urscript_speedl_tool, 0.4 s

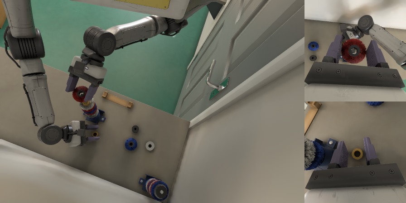R -142 805 143, 83 54 15, 17 0 -99, 37. L -158 557 229, -36 55 -75, -90 0 43, 55. Base. Camera 841, 13 93 35, 99 -13 0

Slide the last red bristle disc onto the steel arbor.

speedl(in_tool([-0.022, 0.001, 0.016, 0.00, -0.01, -0.01]), a=5) # right
rq_move(170) # right
speedl(in_tool([-0.081, 0.000, 0.054, 0.00, 0.00, 0.00]), a=5) # left
rq_move(110) # left
set_base([0.000, 0.000, 0.000])
